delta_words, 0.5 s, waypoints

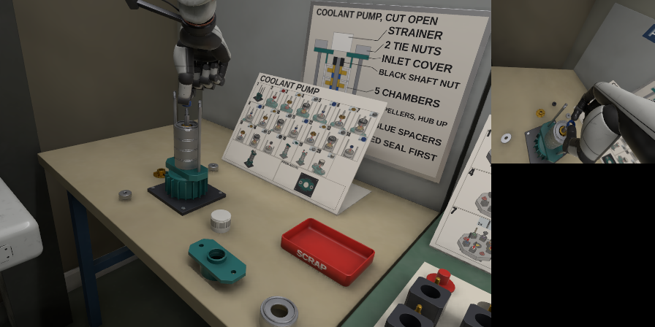R -118 216 786, -9 100 0, 7 0 100, 4, tips 25 47 155, 26 82 157, 9 63 90, -14 60 81, -31 59 73. Base. Camera 457, 3 41 91, 100 -7 0

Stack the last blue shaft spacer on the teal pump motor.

R down 12 away 1 close 4t501503498i501497498m500499504r500499503l501499502 B500500500
